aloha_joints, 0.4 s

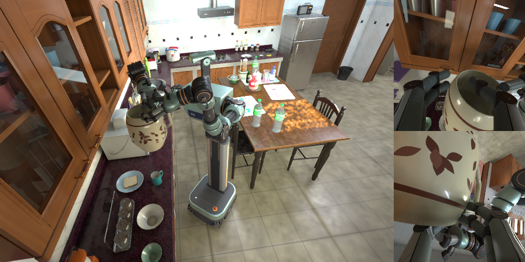R joints 90 -17 77 44 -108 -117, 568 78 835, 37 80 -46, -92 28 -26, 2, tips 0 -10 145, 12 16 146, -12 3 141. L joints 95 7 64 57 -97 80, 663 117 882, 56 -77 -31, -77 -62 16, 34, tips 0 26 145, 12 -25 146, -12 -25 146. Torso joints 886. Camera 1044 650 1256, -63 -48 -61, -57 82 -6
[1.660, 0.118, 1.114, 0.988, -1.699, 1.402, 0.27, 0.000, 0.026, 0.145, 0.012, -0.025, 0.146, -0.012, -0.025, 0.146, 1.570, -0.302, 1.343, 0.762, -1.887, -2.050, 0.02, 0.000, -0.010, 0.145, 0.012, 0.016, 0.146, -0.012, 0.003, 0.141, 0.886]

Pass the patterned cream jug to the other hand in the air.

[1.725, 0.043, 0.936, 0.851, -1.729, 1.316, 0.27, 0.000, 0.026, 0.145, 0.012, -0.025, 0.146, -0.012, -0.025, 0.146, 1.571, -0.305, 1.350, 0.755, -1.888, -2.058, 0.00, 0.000, 0.016, 0.129, 0.012, -0.013, 0.131, -0.012, -0.004, 0.138, 0.886]
